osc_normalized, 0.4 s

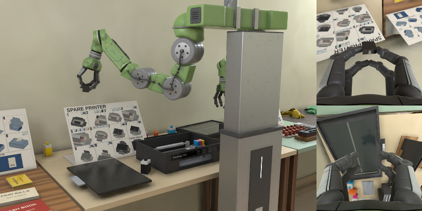R 465 -407 198, 0 0 -100, -100 1 0, 47, tips 19 -32 146, 18 31 147, -18 31 146, -18 -31 146. L 547 475 370, 21 27 -94, 20 93 31, 26, tips 18 20 145, 18 -22 146, -18 -5 141, -18 5 141. Base. Camera -1060 1130 567, 81 -56 -17, -56 -83 0

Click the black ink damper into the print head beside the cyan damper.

[0.000, 0.000, 0.000, 0.000, 0.000, 0.000, 0.26, 0.000, 0.000, 0.000, 0.000, 0.000, 0.000, 0.000, 0.000, 0.000, 0.000, 0.000, 0.000, -0.285, -0.186, -0.473, -0.187, 0.086, 0.185, 0.82, 0.000, 0.000, 0.000, 0.000, 0.000, 0.000, 0.000, 0.000, 0.000, 0.000, 0.000, 0.000, 0.000, 0.000, 0.000]
